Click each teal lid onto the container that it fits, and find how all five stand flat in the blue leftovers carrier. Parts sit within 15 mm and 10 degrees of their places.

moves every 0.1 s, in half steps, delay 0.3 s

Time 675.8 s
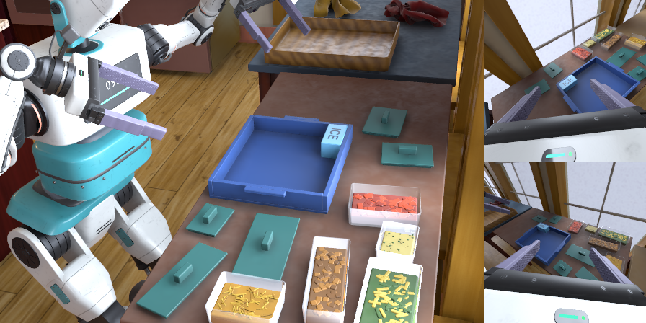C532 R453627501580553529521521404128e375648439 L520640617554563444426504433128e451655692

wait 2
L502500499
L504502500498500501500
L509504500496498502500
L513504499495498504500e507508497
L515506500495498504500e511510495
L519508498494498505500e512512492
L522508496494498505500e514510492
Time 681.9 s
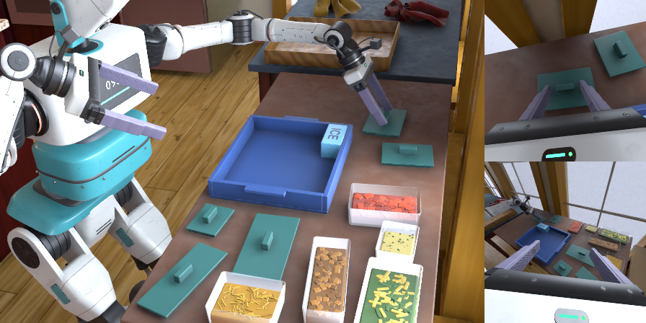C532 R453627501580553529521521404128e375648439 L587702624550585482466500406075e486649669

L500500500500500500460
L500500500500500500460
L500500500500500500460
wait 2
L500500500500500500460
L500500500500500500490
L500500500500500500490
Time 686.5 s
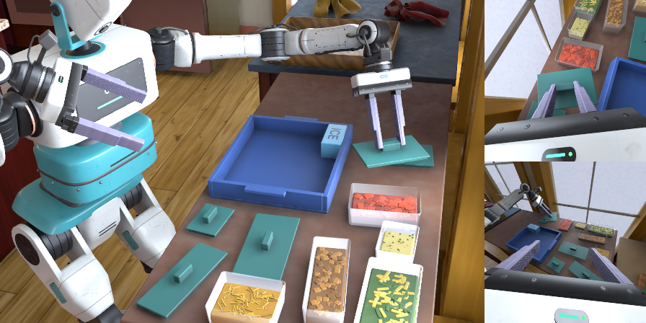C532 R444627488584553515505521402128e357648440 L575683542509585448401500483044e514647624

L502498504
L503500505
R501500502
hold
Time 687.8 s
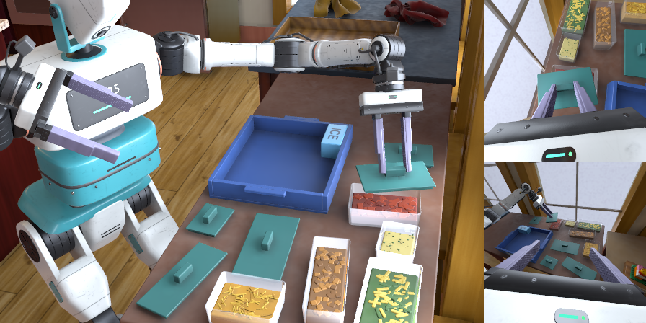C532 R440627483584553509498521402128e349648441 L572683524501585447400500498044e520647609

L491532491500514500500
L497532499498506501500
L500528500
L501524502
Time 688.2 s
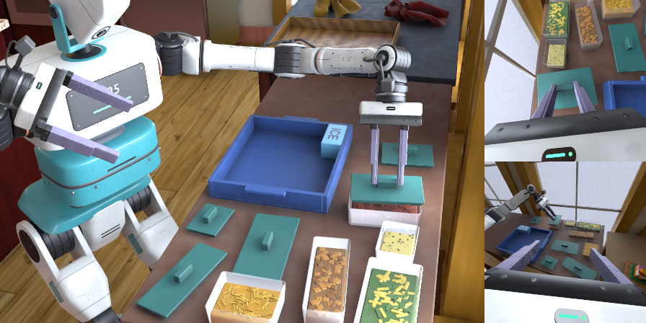C532 R440627483584553509498521402128e349648441 L567688518491585448402500517044e519649602

L500528504
L500538504
L500546504
L500548504504500500500
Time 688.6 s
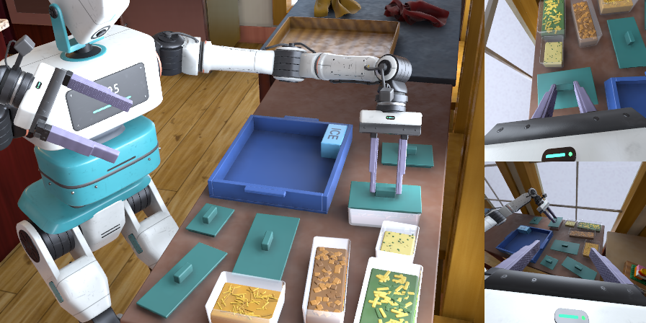C532 R439627483585553509498521402128e349648441 L567692518490584447402500519044e519650603

hold
hold
L502532504
L502516504
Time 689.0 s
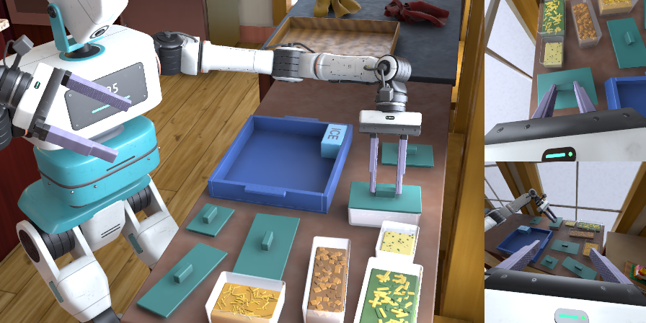C532 R439627483585552509498520402128e349648441 L567692518490584446402500519044e519651603

L502496504
L500470504
L494432505
L483404506
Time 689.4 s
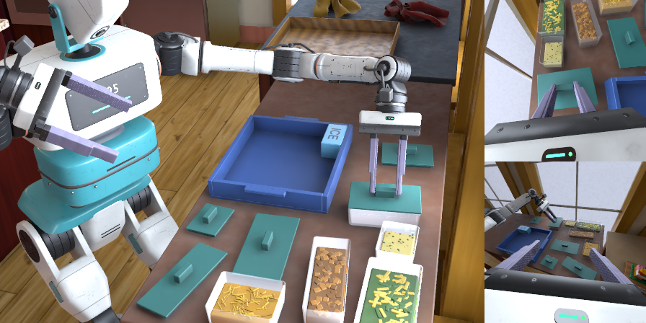C532 R440627483585553509498521402128e349649441 L567692518490584446402500519044e519650604

L460410518499502498500
L436430529
L415458539498504501500
L401484543497506503500
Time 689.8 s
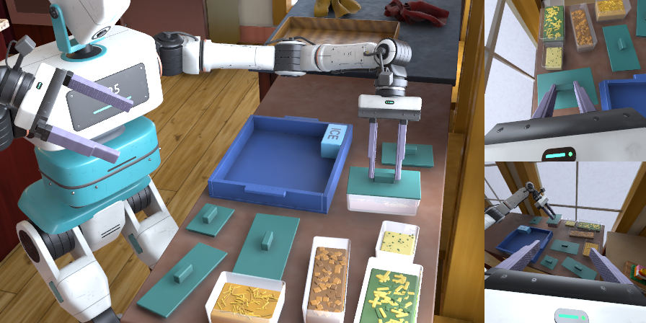C532 R440627483584553509498521402128e349648441 L564678519490585448402500519044e520644606

L396498546
L396498548499504503500
L396498546498506501500
L396500546499506503500
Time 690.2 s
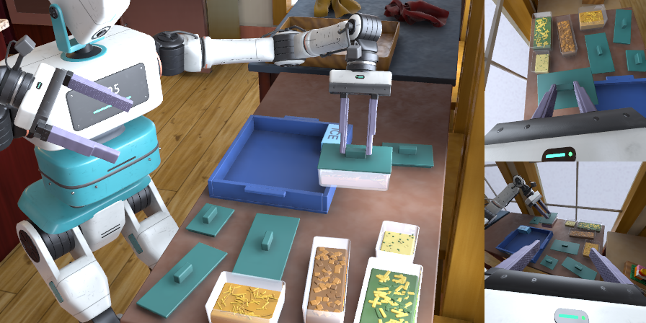C532 R440627483584553509498521402128e349648441 L545671528489585448402500521044e517646624

L396500546499506503500
L397498545
L397498545499504503500
L400500546499506503500
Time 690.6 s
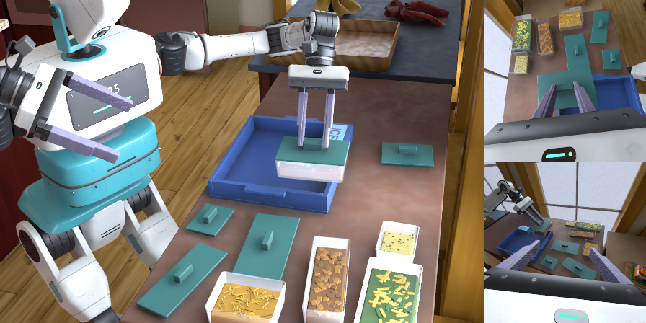C532 R440627483584553509498521402128e349648441 L523671537487584448403500524044e511645640

L411508541
L428516531
L456524518
L480526509
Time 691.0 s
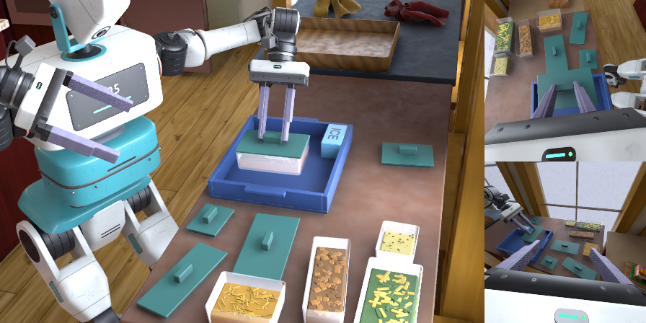C532 R440627483584553509498521402128e349648441 L501671547485584447404500527044e502639654

L496516502500502500500
L500504500
hold
hold
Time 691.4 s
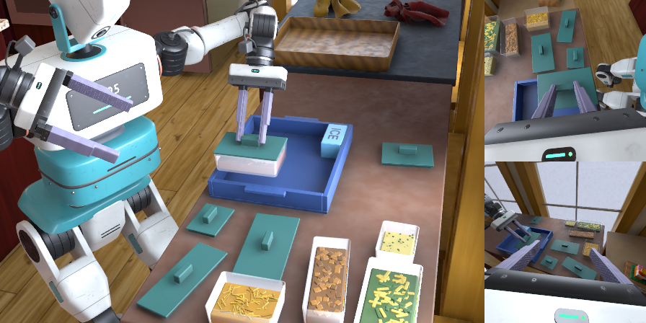C532 R440627483584553509498521402128e349648441 L493676550485584448404500528044e498637659

L500506500498500501500
L502512499
L502514499
L500516500
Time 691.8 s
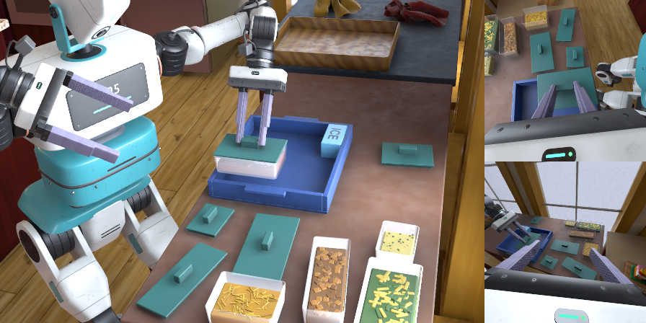C532 R440627483584553509498521402128e349648441 L493676550485584448404500528044e498637659

L500524500
L500530500
L501536502
L499536503
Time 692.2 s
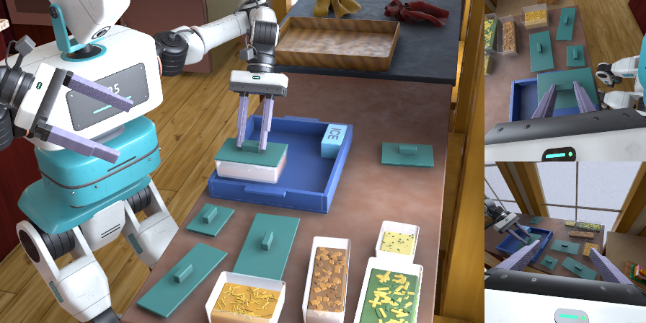C532 R440627483584553509498521402128e349648441 L493680550484583447404500528044e497637660

L498528501
L500520500
L500510500
hold
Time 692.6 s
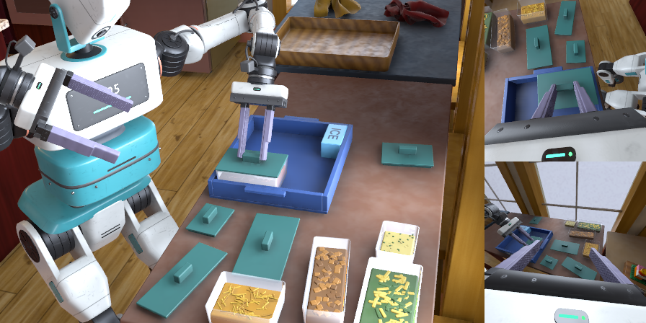C532 R440627483584553509498521402128e349648441 L493688550484583447404500528044e496636661

hold
L500500500501500502530
hold
hold
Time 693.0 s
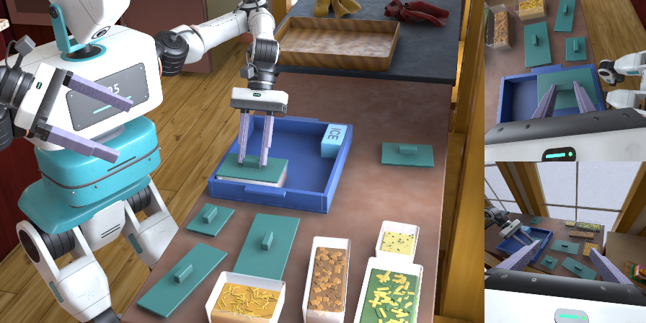C532 R440627483584553509498521402128e349648441 L493690550485584447404500528044e496636660

hold
L500502500500500500500
hold
L498500501
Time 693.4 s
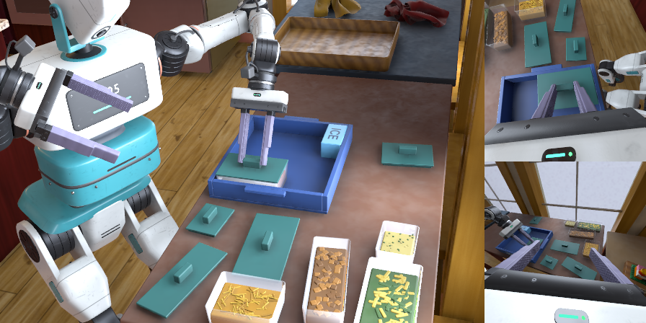C532 R440627483584553509498521402128e349648441 L493690550484584448404500528059e497636660

hold
hold
hold
R505512497500500500460 L500488500
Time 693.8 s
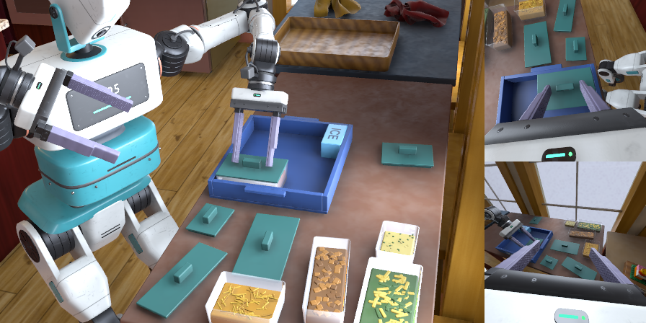C532 R440627483584553509498521402128e349648441 L493690550484584447404500528074e496636660

R511528495499502503460 L502474499
R517548490500508509460 L504456500
R522564486500512513500 L510442502500498500500
R527580483498518521460 L526440504500488500500
R530592480496522526500 L539446504500478500500
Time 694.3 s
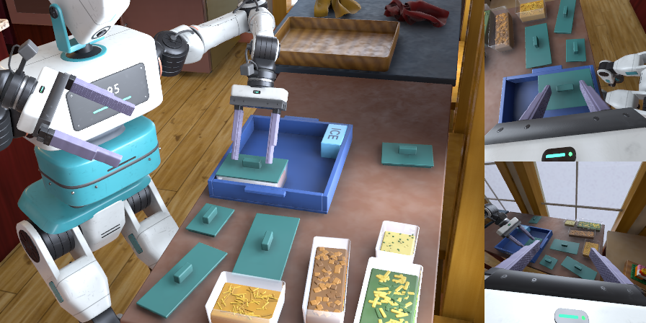C532 R441631482584554508496520402126e349650441 L494686550484584447404500528074e497636660

R532596479497522528500 L547462507498470501500
R532598479498524529500 L550474508498466501500
R530598480497524528500 L552482507500466500500
R530596480497524528500 L554488508500466500500
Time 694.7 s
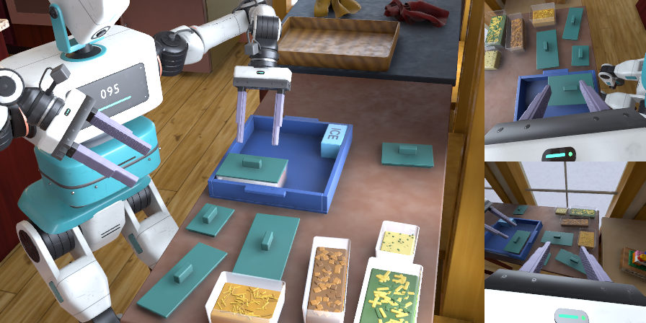C532 R448649478574567496480517404075e357652441 L500674551491583446401500517074e496636660

R530596480497524528500e558508506 L555490510500464500500
R528594480497522528500e554498508 L553490511500464500500
R525584482497518523500e544506509 L553490511499466498500
R520572486499514516500 L553490511499468498500
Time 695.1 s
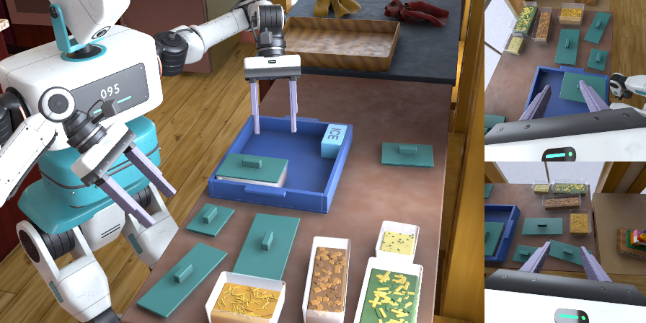C532 R455671474556581483460509409075e370655442 L511670553505583445400500491074e495635662

R510554493 L546490510500470500500
R505534497 L538492507500476500500
R502516499500500500500 L532494507500484500500
L527494505500490500500
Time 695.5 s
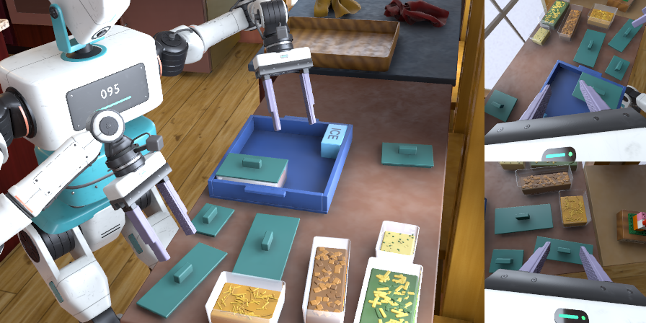C532 R460688470540588476448500414075e377657444 L523668556519583447406500466074e496635661

L515498504
hold
L500500500
hold
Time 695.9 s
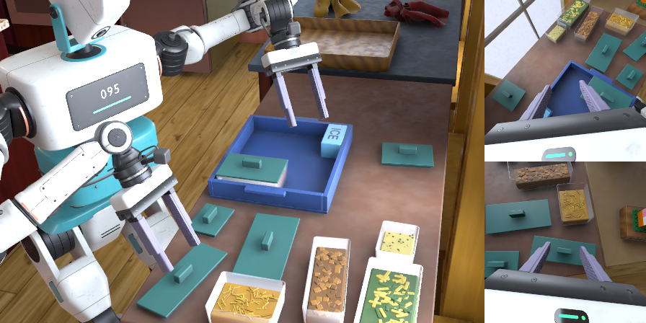C532 R460692470540588476448500415075e377658444 L529667557524583450410499456074e497636660

R500502500
R500510500
R498522501
R498536501
R500544500
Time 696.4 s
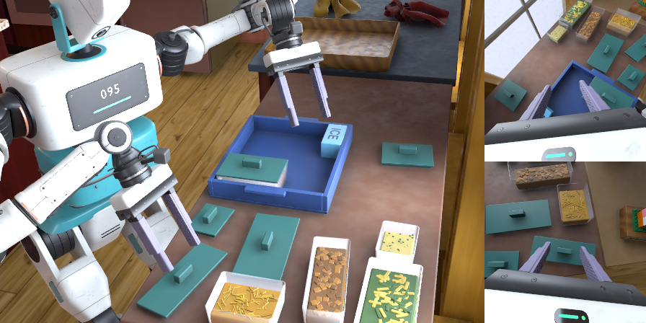C532 R460692470540588476448500415075e376659444 L529667557524583450410499456074e497636660

R500538500
R500526500
R500514500
hold
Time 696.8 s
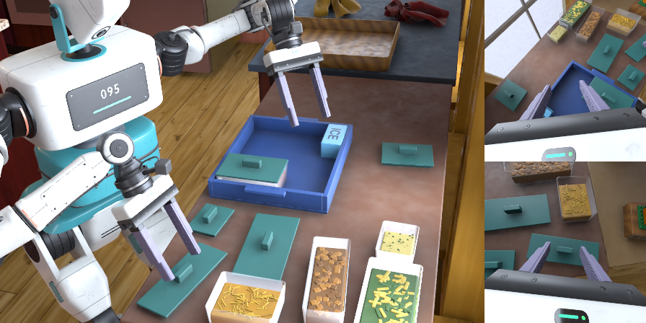C532 R460700470540588476448500415075e374663445 L529667557524583450410499456074e497636660

hold
hold
R500500500500500500460
R500500500500500500460
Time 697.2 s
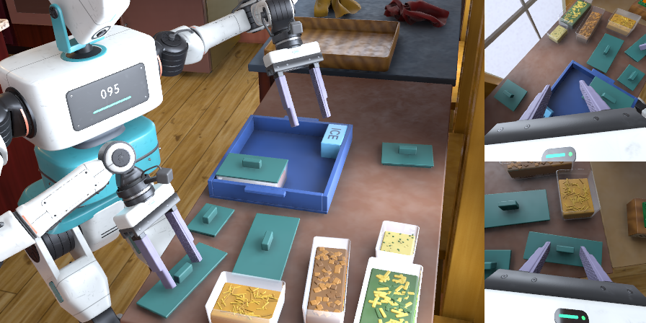C532 R460702470540588476448500415075e374664445 L529667557524583450410499456074e497636660

R500500500500500500460
hold
R500500500500500500460
R500500500500500500460
R500500500500500500490
R500500500500500500490
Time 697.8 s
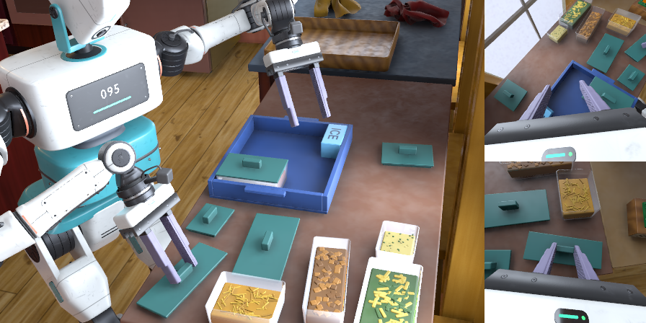C532 R460702470540588476448500415043e374664445 L529667557524583450410499456074e497636660

R500500500500500500490
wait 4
R500490500
R500478500
R501460502
R500448500
R500432500
R500426500e516448491
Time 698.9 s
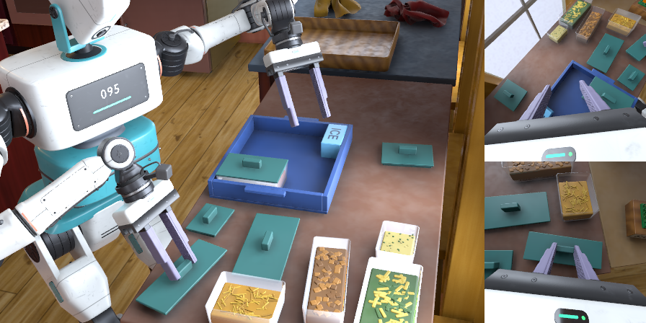C532 R460698470540588476448500415043e375662445 L529667557524583450410499456074e497636660

R500430500e510434489
R500440500e505438491
R500458500e499454494
R500472500e501470497
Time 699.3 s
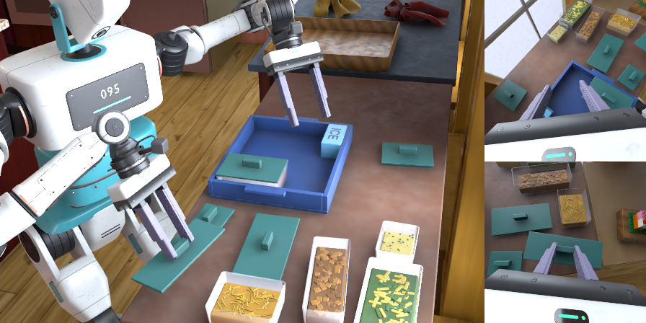C532 R460683470540588476448500414043e378651443 L529667557524583450410499456074e497636660

R500486500e499484498
hold
hold
hold
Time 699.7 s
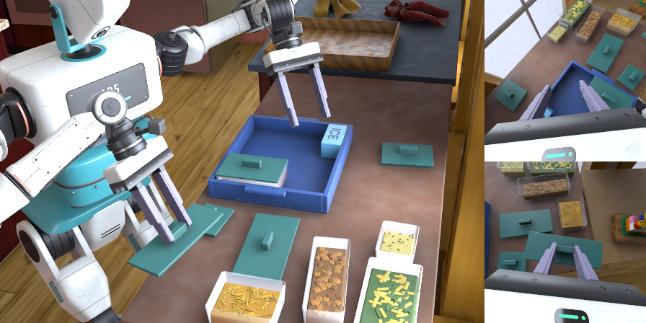C532 R460676470540588476448500415043e378644442 L529667557524583450410499456074e497636660

B500500501
B499500506
B498500516
B496500528
L501500502 B494500539
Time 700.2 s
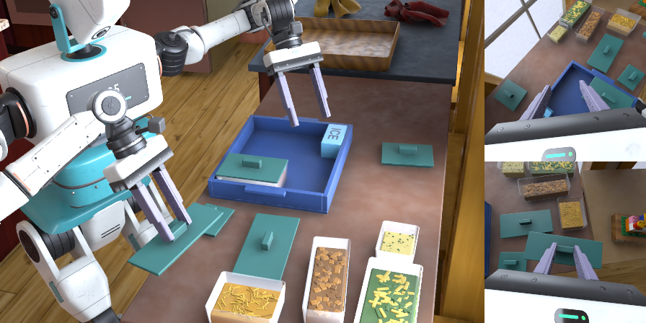C532 R460676470540588476448500414043e379643442 L529667557524583450410499456074e496636661

R501500502 L500500504 B493500549
B492499557
R503500501 B491499564
B490499570
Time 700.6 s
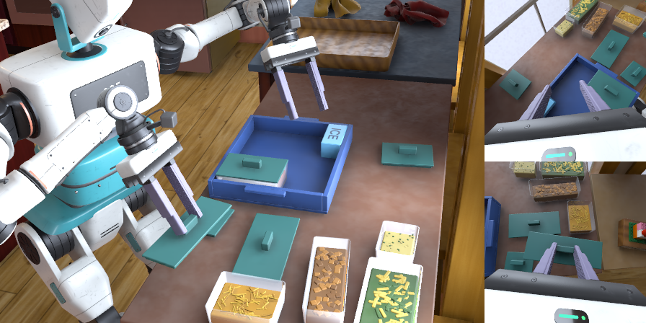C532 R468676479542588480457500410043e392643443 L528667572529583452415500447074e484636673

B489500575
B489500578
B489499578
B489499576
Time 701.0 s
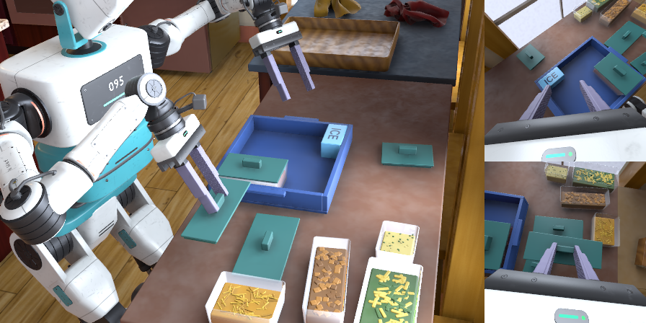C532 R481676498545588489475500403043e415643449 L522667602538583459427499432074e456635693

B490499573
B491499569
L500500500 B491499563
B492500555
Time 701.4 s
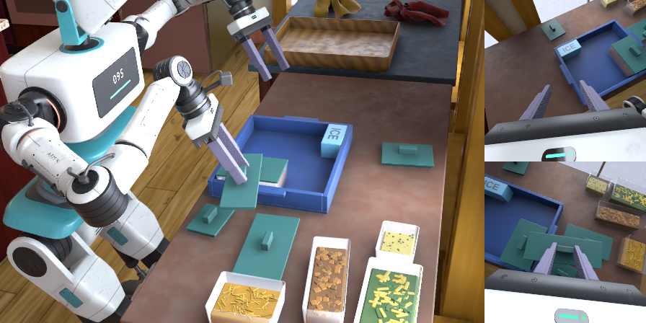C532 R492676524547588499499500400043e438643460 L507667634546583469445499416074e422635707

B494500545
L502500499 B495500535
R499500498 B496500524
B498500513
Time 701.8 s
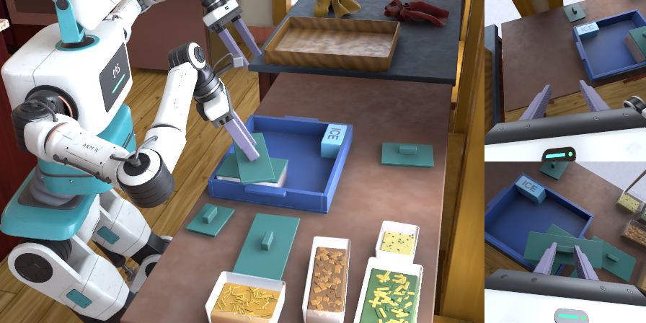C532 R495676546546588508517500401043e454643472 L490667657551583478461499408074e396635713

R501500497 L501500497
hold
hold
hold
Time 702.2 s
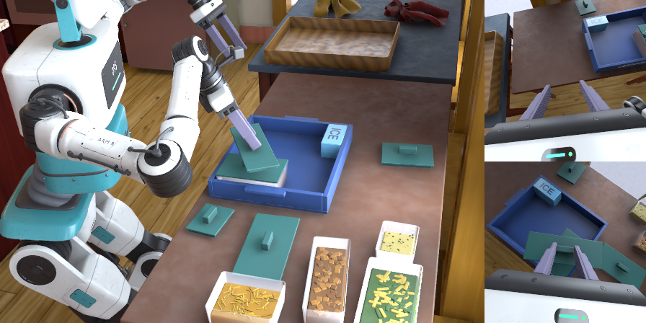C532 R495676553546588511523500403043e457643476 L484667663553583481467499406074e389636713

R504500489
R508500474
R515500456500504500500
R520500438500508500500
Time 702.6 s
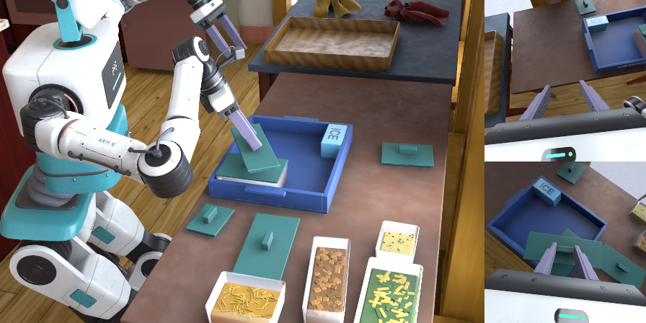C532 R496676552546588511523500403043e457644475 L484667663552583481467499406074e389636713

R526502422500512500500
R531502409500514500500
R533502404500516500500
R532500402499516498500
